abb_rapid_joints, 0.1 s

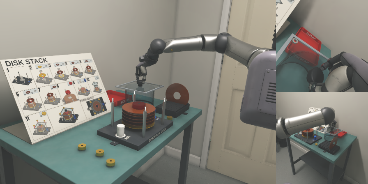R joints 110 42 68 87 70 68 -107, 619 -183 142, 0 0 -100, 92 -38 0, 17, tips 13 19 104, 13 59 105, 5 38 53, -9 36 46. Torso joints 768. Base. Camera 48 738 388, 52 -81 -27, -84 -55 5
MoveAbsJ [110.2,42.1,68.0,87.1,69.8,68.4,-107.0], vmax, fine, tool0;
g_MoveTo 17.3;
Set_thumb [12.7,18.6,104.5];
Set_index [13.0,59.3,105.5];
Set_middle [5.1,37.8,52.5];
Set_ring [-9.1,36.1,46.4];
Set_torso [767.9];
Set_base [0.0,0.0,0.0];

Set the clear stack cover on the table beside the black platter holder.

MoveAbsJ [109.1,42.3,67.2,87.6,68.6,67.2,-105.7], vmax, fine, tool0;
g_MoveTo 1.9;
Set_thumb [15.2,43.2,96.5];
Set_index [16.2,34.9,97.2];
Set_middle [5.1,37.8,52.4];
Set_ring [-9.1,36.1,46.3];
